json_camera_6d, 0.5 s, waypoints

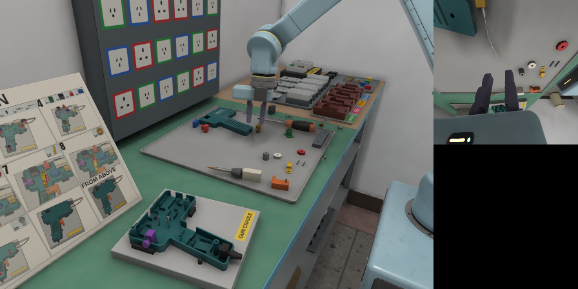R 117 -68 849, -5 94 34, 97 13 -22, 23. Base. Camera 414, 1 -89 -46
{"arm": {"position": [0.117, -0.068, 0.849], "rotation": [0.249, -0.318, 0.915, 0.967, 0.129, -0.218], "gripper": 0.023}, "base": [0.000, 0.000, 0.000]}

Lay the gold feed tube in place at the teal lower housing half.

{"arm": {"position": [0.136, -0.079, 0.938], "rotation": [0.446, -0.260, 0.857, 0.891, 0.221, -0.397], "gripper": 0.023}, "base": [0.000, 0.000, 0.000]}
